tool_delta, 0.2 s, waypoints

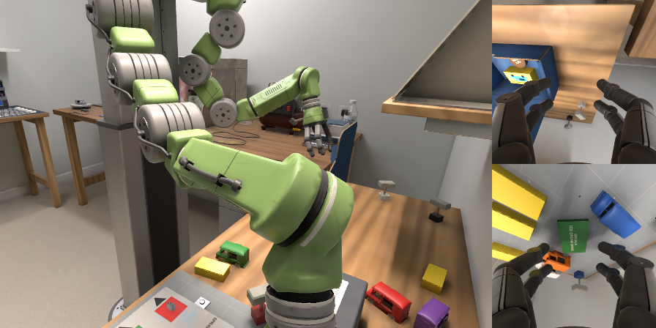R 57 351 126, 2 91 -41, 100 0 6, 70, tips 19 -43 147, 18 43 147, -18 43 147, -18 -43 147. L 271 291 954, 25 92 -31, 55 13 82, 66, tips 18 41 147, 18 -41 147, -18 -41 147, -18 41 147. Base. Camera 1199, 1 34 94, 100 -3 0

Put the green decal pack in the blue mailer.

R505500527500498500501t500500500i500500500m500500500r500500500 L500500500500500500501t500500500i500499499m500500500r500500500
